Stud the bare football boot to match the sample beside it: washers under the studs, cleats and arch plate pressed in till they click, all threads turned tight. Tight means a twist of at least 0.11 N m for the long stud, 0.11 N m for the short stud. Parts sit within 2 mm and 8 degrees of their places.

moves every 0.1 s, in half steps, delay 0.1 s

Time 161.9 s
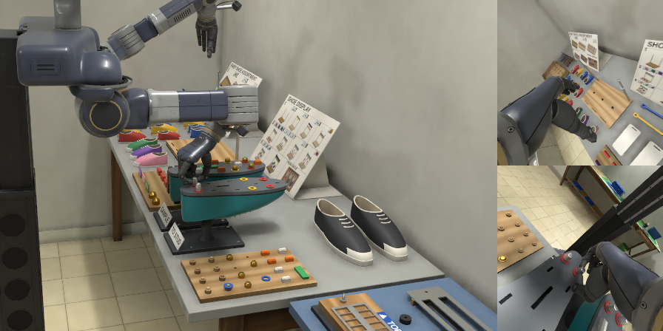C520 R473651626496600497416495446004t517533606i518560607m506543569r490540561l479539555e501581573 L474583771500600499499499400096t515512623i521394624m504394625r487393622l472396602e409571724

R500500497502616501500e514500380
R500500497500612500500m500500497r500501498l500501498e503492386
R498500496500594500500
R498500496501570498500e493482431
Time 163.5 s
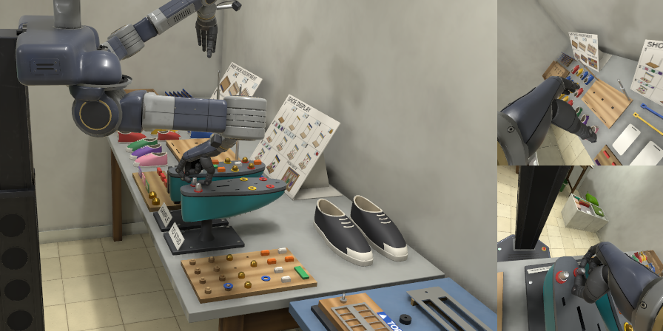C520 R473651626494600501404494526010t517529607i518563608m506544563r490541557l478541552e504581549 L474583771500600499499499400096t515512623i521394624m504394625r487393622l472396602e408571724

R497498498501400498500t500501500m500500506r500499504l500500503
R496498495498400499500m500500506l500499503e480494604
R496500495498400499500m500500506r500499506l500500503
R498498496500400497500m500500505e472490583
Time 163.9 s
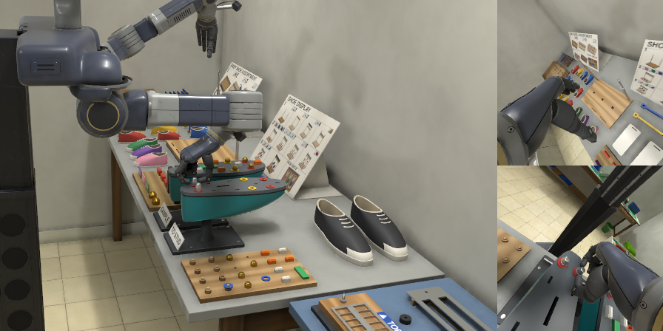C520 R473651626495600498411494455011t517529606i517565608m506544569r490540561l478541555e502582570 L474583771500600499499499400096t515512623i521394624m504394625r487393622l472396602e409571724

R498498496501406498500r500501503l501500502e473482569
R499498494500424500500r500500502l500500502
R499500494498444499500m500500501
R500498497498468499500l500500501
